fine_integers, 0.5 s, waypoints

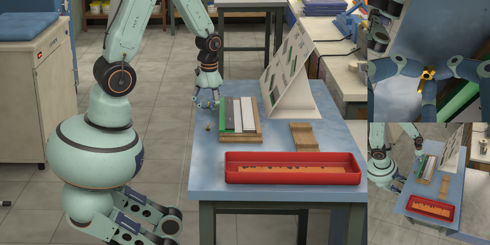R 273 158 11, 0 1 -100, 100 -1 0, 10, tips 0 -15 133, 10 6 132, -10 6 132. Base. Camera 305 -1723 758, -6 92 -39, 100 6 -2
27318,15825,1146,-22339,-22036,-100,980,0,-1533,13262,951,596,13214,-1038,630,13211,0,0,0

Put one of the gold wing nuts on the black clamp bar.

31993,15860,5910,-22339,-22038,-99,0,0,-1187,13087,614,365,12994,-749,420,13000,-69,27,0
